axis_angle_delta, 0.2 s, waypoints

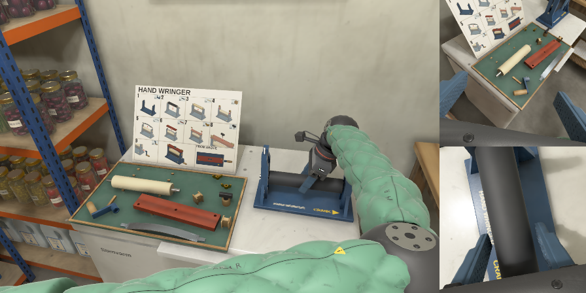R 607 -863 84, 13 36 -93, 94 -35 -1, 56. L 693 -11 382, 18 -79 -59, -98 -19 -4, 110. Base. Camera -76 -567 735, 82 -5 -58, -10 -99 -6

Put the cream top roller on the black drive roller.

right position: 0.0 0.0 3.2
left position: 0.0 0.0 0.0; rotation: -0.83 -0.56 -0.01 0.1
